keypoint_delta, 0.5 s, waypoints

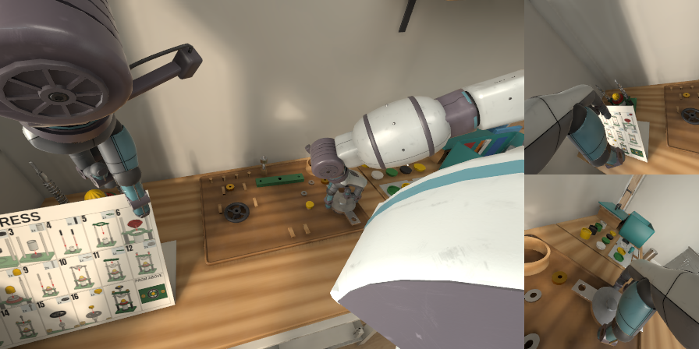R 274 598 537, 0 100 0, 97 0 26, 54, tips 21 8 153, 22 110 155, 9 54 82. L -209 252 247, 0 100 -1, 79 0 -62, 46, tips 21 -12 153, 21 -103 155, 8 -54 93. Base. Head -52 42. Camera 638, 0 66 75, 100 0 0

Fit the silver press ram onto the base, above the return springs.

R480437503516500499486499501t501520499i502480500m500502497 L500500500496500502503500496t500500500i500500500m500500499 B500500500
